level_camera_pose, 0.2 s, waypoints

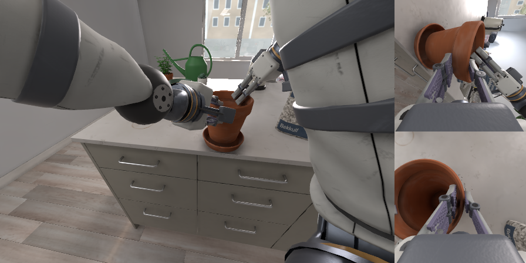R 148 149 434, -36 82 45, 81 3 59, 15. L 50 154 328, 50 44 75, 23 -90 38, 31. Camera 1215, 0 56 83, 100 0 0
R537537359464582545581503559015 L513539332550544575523410538031

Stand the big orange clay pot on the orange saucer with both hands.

R537541358465582545580502559000 L513541332550543575523410536000
